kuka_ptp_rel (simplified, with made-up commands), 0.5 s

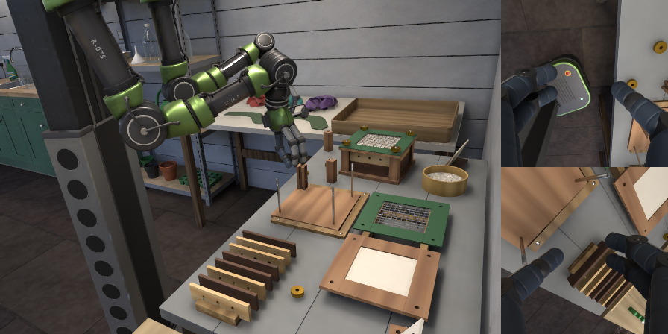R joints -29 8 101 14 -109 87, 479 -42 187, 28 -36 -89, 52 -72 46, 41, tips 0 -30 145, 12 29 146, -12 29 146. L joints 39 -5 118 37 -94 121, 403 401 204, 0 0 -100, 88 -47 0, 53, tips 0 36 145, 12 -35 147, -12 -35 147. Torso joints 816. Base. Camera 586 -904 565, -23 89 -40, 97 20 -10

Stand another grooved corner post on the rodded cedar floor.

R: PTP_REL {A1 16.75, A2 -12.29, A3 10.32, A4 -8.88, A5 0.17, A6 -53.02}
L: PTP_REL {A1 -0.05, A2 0.10, A3 -0.15, A4 -0.03, A5 0.04, A6 0.02}
L: GRIP(53.6)
